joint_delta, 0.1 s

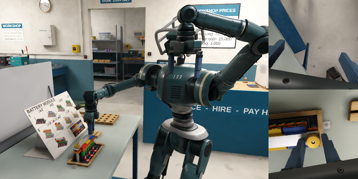R joints 54 50 -55 101 -111 99 87, 464 -271 101, 1 0 -100, -70 -71 -1, 33. L joints -8 138 44 99 -36 103 -141, 330 255 494, 0 0 -100, 0 100 0, 110. Torso joints 456. Base. Camera 953 729 610, -61 -76 -23, -78 63 1

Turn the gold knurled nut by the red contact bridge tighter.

R518497505503512520490500 B500500500
